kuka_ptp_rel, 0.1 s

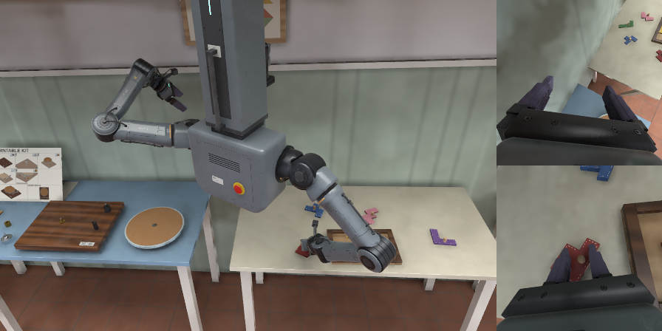R joints -12 57 -65 116 18 -21 -153, 250 -154 34, 54 46 -71, 64 -76 0, 36. L joints 77 137 -41 125 -72 43 -121, 241 522 600, 61 -19 -77, -60 -75 -29, 94. Torso joints 772. Base. Camera -918 -750 1333, 66 51 -55, 58 -81 -6

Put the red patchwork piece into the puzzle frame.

R: PTP_REL {A1 0.06, A2 -0.02, A3 0.03, A4 -0.07, A5 -0.08, A6 0.01, A7 0.06}
